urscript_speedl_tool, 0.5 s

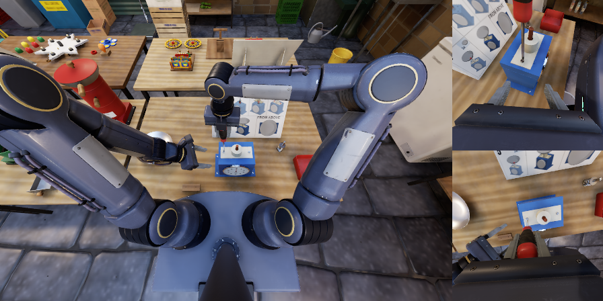R -11 473 327, 1 100 0, 100 -1 -8, 29. L -88 603 284, 67 72 21, 30 0 -96, 72. Base. Head 0 62. Camera 788, 0 88 47, 100 0 0

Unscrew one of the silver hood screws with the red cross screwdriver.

speedl(in_tool([0.001, 0.001, 0.002, 0.01, -0.02, 2.09]), a=5) # right
rq_move(255) # right
speedl(in_tool([0.000, 0.000, 0.000, 0.00, 0.00, 0.00]), a=5) # left
rq_move(89) # left
set_base([0.000, 0.000, 0.000])
set_head([0.00, 0.00])
